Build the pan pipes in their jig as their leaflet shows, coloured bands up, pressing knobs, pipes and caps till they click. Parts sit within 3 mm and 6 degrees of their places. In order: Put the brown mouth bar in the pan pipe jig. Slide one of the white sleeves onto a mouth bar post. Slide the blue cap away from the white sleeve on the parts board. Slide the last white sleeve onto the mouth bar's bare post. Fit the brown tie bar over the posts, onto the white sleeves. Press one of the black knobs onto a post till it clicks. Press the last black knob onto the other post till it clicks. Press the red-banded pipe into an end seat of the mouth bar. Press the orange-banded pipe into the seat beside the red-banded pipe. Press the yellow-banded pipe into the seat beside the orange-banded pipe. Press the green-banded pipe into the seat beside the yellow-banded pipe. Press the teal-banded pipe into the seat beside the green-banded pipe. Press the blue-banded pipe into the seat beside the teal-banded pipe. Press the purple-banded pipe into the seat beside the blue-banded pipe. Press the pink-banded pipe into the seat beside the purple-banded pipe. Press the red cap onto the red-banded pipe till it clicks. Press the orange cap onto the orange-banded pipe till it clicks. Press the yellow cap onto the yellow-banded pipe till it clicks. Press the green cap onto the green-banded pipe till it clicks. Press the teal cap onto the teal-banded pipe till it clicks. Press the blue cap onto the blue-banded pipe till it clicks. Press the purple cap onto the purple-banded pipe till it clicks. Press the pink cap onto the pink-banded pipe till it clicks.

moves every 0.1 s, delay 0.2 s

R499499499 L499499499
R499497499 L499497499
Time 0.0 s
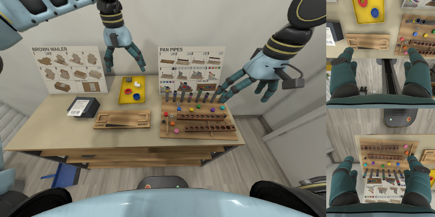C554 R563564310500600500400500497112t519434631i519566631m481566631r481434631e612513252 L463561347500600500600500502112t519566631i519434631m481434631r481566631e415519289 E498553

R500491499e499491501 L500491499e501492501
R500482499e500482501 L500482498e501483501
R500473498e499474501 L500474498e501475501
R499468498e498471501 L499468498e502472500
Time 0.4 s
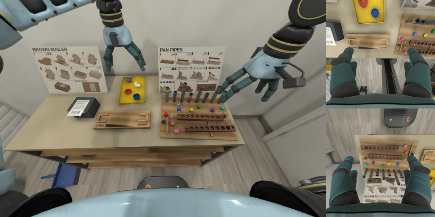C554 R563564310500600500400500497112t519434631i519566631m481566631r481434631e612513251 L463561347500600500600500502112t519566631i519434631m481434631r481566631e415519288 E498553

R499468498e498472501 L499468499e502473500
R499471499e499473501 L499471499e502474501
R499474499e499474501 L499474499e501475501
R499475499e499474501 L499475499e501475501
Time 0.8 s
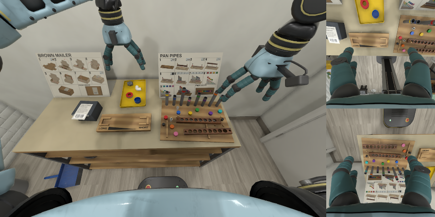C554 R563562310500600500400500497112t519434631i519566631m481566631r481434631e612514251 L463560347500600500600500503112t519566631i519434631m481434631r481566631e415520288 E498553

R500478499e500475501 L499478499e500476501
R500484499e501479502 L500484498e499480501
hold
hold
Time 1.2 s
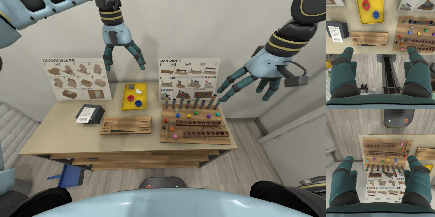C554 R563564310500600500400500497112t519434631i519566631m481566631r481434631e612513251 L463561347500600500600500502112t519566631i519434631m481434631r481566631e415519288 E498553

hold
L499499499
hold
R499499498
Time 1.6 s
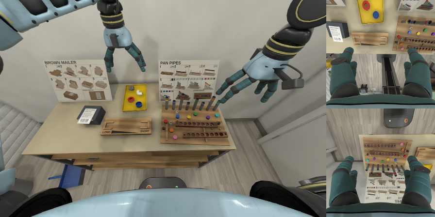C554 R563565310500600500400500497112t519434631i519566631m481566631r481434631e612513252 L463562347500600500600500502112t519566631i519434631m481434631r481566631e415519288 E498553

B500499497
B500494489
B500487476
B500480462
B500474450
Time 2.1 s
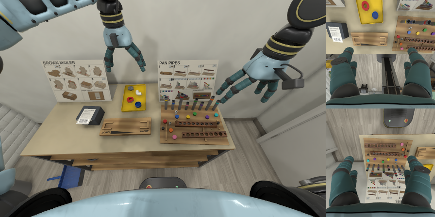C554 R563564310500600500400500497112t519434631i519566631m481566631r481434631e614513252 L463562347500600500600500502112t519566631i519434631m481434631r481566631e416519288 E498553

B500468441
B500465434
B500463429
B499462426
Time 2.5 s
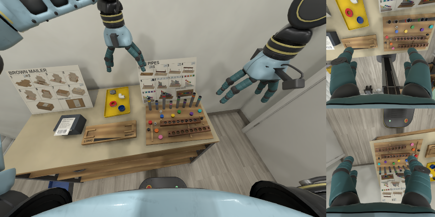C554 R563564310500600500400500497112t519434631i519566631m481566631r481434631e613513251 L463562347500600500600500502112t519566631i519434631m481434631r481566631e415519288 E498553

B499462427
B499463431
B500466437
B500471446
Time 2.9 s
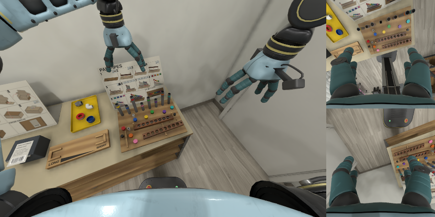C554 R563565309500600500400500497112t519434631i519566631m481566631r481434631e613513251 L463562347500600500600500502112t519566631i519434631m481434631r481566631e415519288 E498553

B500477456
B500484468
B500491482
hold
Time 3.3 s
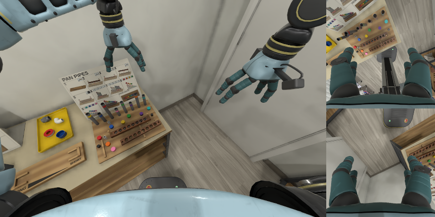C554 R562565310499600500400499497112t519434631i519566631m481566631r481434631e612513250 L462561347499600500600501502112t519566631i519434631m481434631r481566631e414519289 E498553

hold
hold
hold
hold
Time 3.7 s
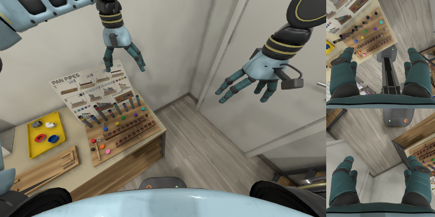C554 R562564310500600500400500497112t519434631i519566631m481566631r481434631e613513252 L463562347500600500600500503112t519566631i519434631m481434631r481566631e415519288 E498553

hold
hold
hold
hold
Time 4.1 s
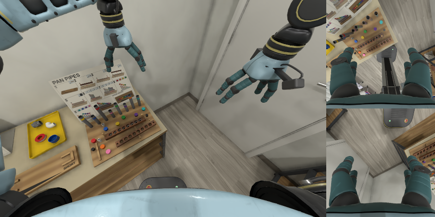C554 R563565310500600500400500497112t519434631i519566631m481566631r481434631e612513252 L463562347500600500600500502112t519566631i519434631m481434631r481566631e415519288 E498553

E513500
E539500
E572499
E603499
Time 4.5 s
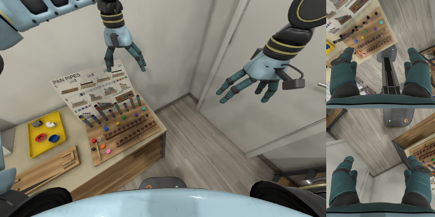C554 R565564308500600500400500500112t519434631i519566631m481566631r481434631e613513248 L466562348500600500600500500112t519566631i519434631m481434631r481566631e416519291 E500553

E625499
E633499
E626499
E605499
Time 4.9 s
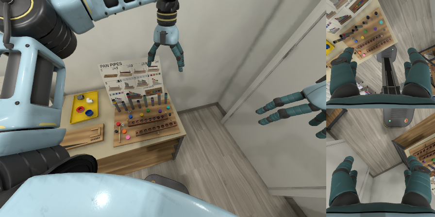C554 R588565279500600500407500536112t519434631i519566631m481566631r481434631e612513206 L511562352500600500593500464112t519566631i519434631m481434631r481566631e444519316 E521553

E572499
hold
hold
hold
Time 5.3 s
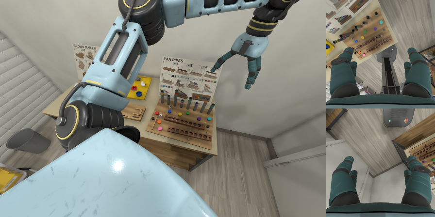C553 R601565229500600500436500577112t519434631i519566631m481566631r481434631e586513154 L569562330500600500564500423112t519566631i519434631m481434631r481566631e493519332 E550553

hold
hold
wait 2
L497504500t500488500i500512500m500512500r500488500
L494509501
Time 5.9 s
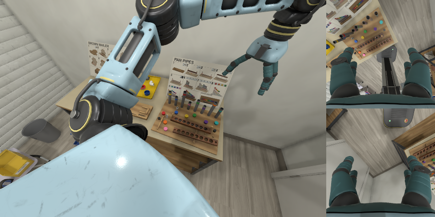C553 R601565226500600500439500579112t519434631i519566631m481566631r481434631e583513151 L572562328500600500561500421112t519566631i519434631m481434631r481566631e496519332 E552553

L491520502500503500500t500489500i500511500m500511500r500489500
L487530503500506500500t500489499i500510499m500510499r500490499
L484541504500511499500t500489500i500511500m500511500r500489500
L482548505500515499500t500489500i500511500m500511500r500489500
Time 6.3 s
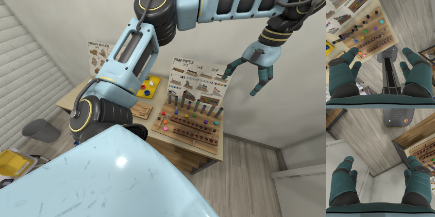C553 R601565226500600500439500579112t519434631i519566631m481566631r481434631e583513151 L570568329500600500559500419089t519552631i519447631m481447631r481553631e493522335 E552553

L480553506500520499500t500488500i500512500m500512500r500488500
L480555505500523499500t500489500i500511500m500511500r500489500
L480556505500525499500t500495500i500510500m500510500r500490500e483521513
L480556505500526499500t500496500i500505500m500505500r500495500
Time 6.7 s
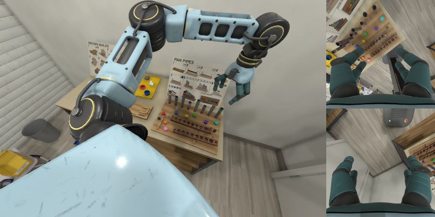C553 R601565226500600500439500579112t519434631i519566631m481566631r481434631e583513151 L564584330501600501543500410065t519539631i519458631m481458631r481542631e489527340 E552553

L480556505500528499500t500499500i500501500m500501500r500499500
L480556505500528498500t500493499i500508499m500508499r500492499
L481555505500528498500t500499500i500501500m500501500r500499500
L481555505500527498500t500494499i500510498m500510498r500490498
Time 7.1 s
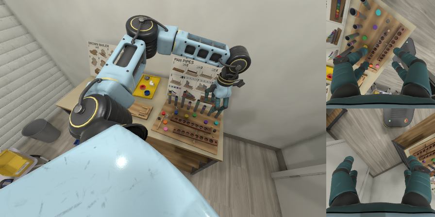C553 R601565226500600500439500579112t519434631i519566631m481566631r481434631e583513151 L558604332502600500511500401054t519534631i519465631m481465631r481535631e483535344 E552553

L481556504500525498500t500502500i500499500m500499500r500501500
L481556505500523499500e493519503
L481556504500520499500
L482554505500517499500
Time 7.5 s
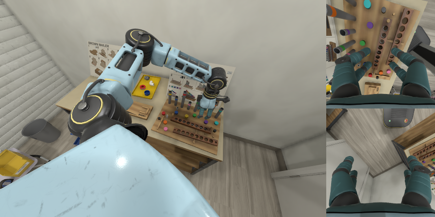C553 R601565226500600500439500579112t519434631i519566631m481566631r481434631e583513151 L552624334504600499479500402045t519531631i519470631m481470631r481530630e478544347 E552553

L483550504500511499500
L485543503500506499500
L489532502
L493522501
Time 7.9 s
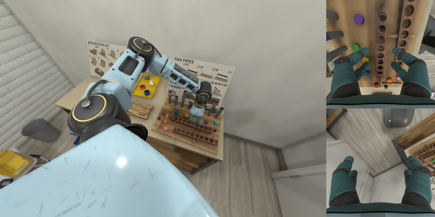C553 R601564226500600500439500579112t519434631i519566631m481566631r481434631e583513151 L545644336504600498460500408049t519533631i519467631m481467631r481533631e476552347 E552553

L496512501
hold
hold
hold
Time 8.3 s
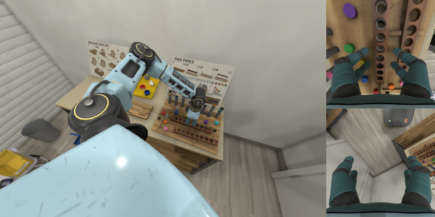C553 R601564226500600500439500579112t519434631i519566631m481566631r481434631e583513151 L543650337505600498459500409049t519533631i519467631m481467631r481533631e476554347 E552553

hold
hold
L499499499
L499498499
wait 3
L500509500500501500500t500496500i500503500m500503500r500496500
